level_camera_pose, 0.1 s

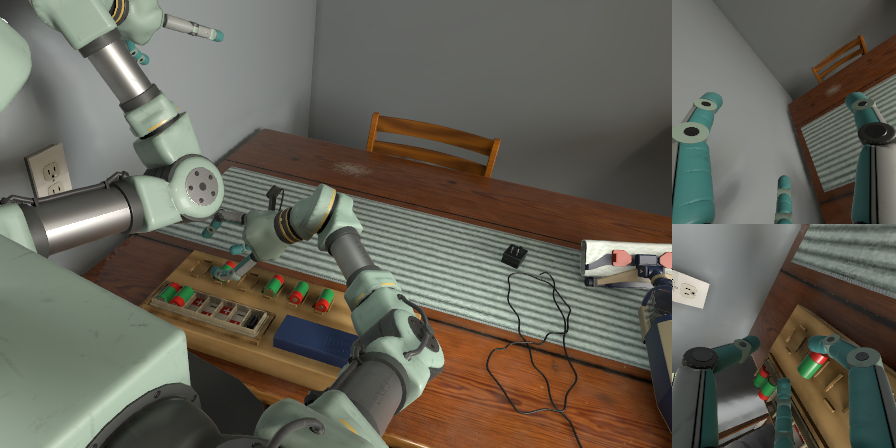R -161 569 754, -78 57 25, 55 82 -18, 62, tips 0 -39 146, 34 20 146, -34 20 146. L -253 201 877, 27 31 91, 94 10 -32, 142, tips 0 82 147, 71 -41 147, -71 -41 147. Camera 675, 5 55 84, 100 -9 0
R460642439422557525555582482062t500500500i500500500m500500500 L437550469527531591594510468142t500500500i500500500m500500500

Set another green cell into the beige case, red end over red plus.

R460643439422557525555582482063i500501500m500501500
